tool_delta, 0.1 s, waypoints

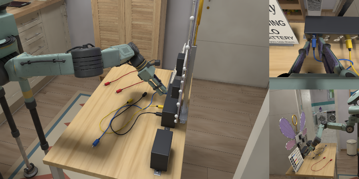R 141 613 931, 66 74 -17, -25 0 -97, 26. Base. Camera 675, 0 55 83, 100 -1 0

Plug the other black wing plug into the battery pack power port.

R498501480500500500500 B499500500
